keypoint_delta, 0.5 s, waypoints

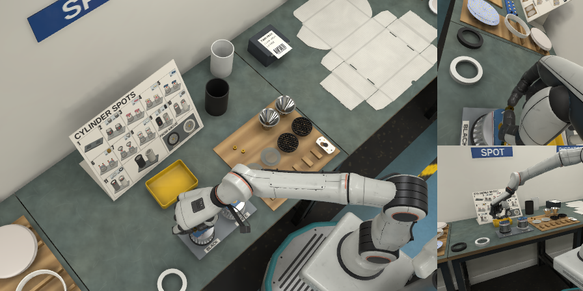R -12 1462 440, 0 100 0, -97 0 -24, 0, tips 24 51 154, 26 81 156, 9 63 91, -15 60 81, -31 59 74. Base. Camera 1566, 4 89 45, 100 -4 0

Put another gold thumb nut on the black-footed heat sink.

R499510500496500499505500501t500503499i500497499m500500500r500500500l501500500
